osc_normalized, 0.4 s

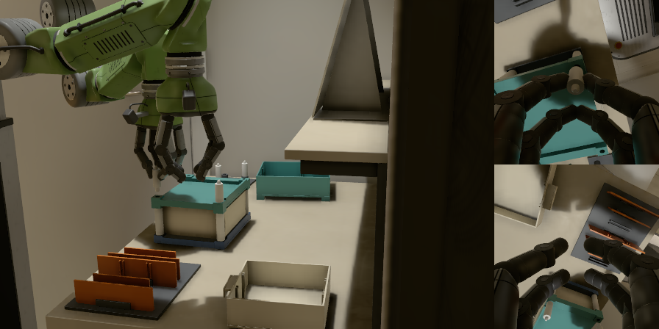R 496 -213 213, 0 0 -100, -92 -40 0, 14, tips 18 -15 147, 18 15 147, -18 15 146, -18 -15 147. L 361 2 149, 0 0 -100, -93 36 0, 9, tips 19 11 146, 18 -14 146, -18 -4 145, -18 5 145. Base. Camera 795 -1053 447, -23 94 -25, 97 23 -2

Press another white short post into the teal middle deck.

[0.000, 0.000, 0.000, 0.000, 0.000, 0.000, 0.76, 0.000, 0.000, 0.000, 0.000, 0.000, 0.000, 0.000, 0.000, 0.000, 0.000, 0.000, 0.000, -0.005, 0.005, -0.052, 0.021, 0.007, 0.000, 1.00, 0.000, 0.000, 0.000, 0.006, 0.003, 0.000, 0.000, 0.000, 0.000, 0.000, 0.000, 0.000, 0.000, 0.000, 0.000]
